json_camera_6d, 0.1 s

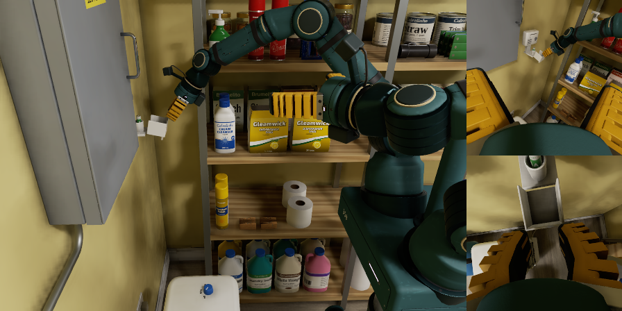R -193 -137 1172, -58 72 37, -2 -47 88, 32. L 109 -102 593, -58 -30 75, 80 -34 49, 87. Camera 1546, 0 -88 -47
{"right": {"position": [-0.193, -0.137, 1.172], "rotation": [-0.813, -0.506, -0.289, -0.021, -0.470, 0.883], "gripper": 0.032}, "left": {"position": [0.109, -0.102, 0.593], "rotation": [-0.104, -0.892, -0.440, 0.805, -0.336, 0.490], "gripper": 0.087}}

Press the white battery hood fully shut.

{"right": {"position": [-0.173, -0.093, 1.196], "rotation": [-0.818, -0.501, -0.284, -0.020, -0.468, 0.883], "gripper": 0.012}, "left": {"position": [0.109, -0.102, 0.593], "rotation": [-0.105, -0.892, -0.440, 0.804, -0.336, 0.490], "gripper": 0.087}}
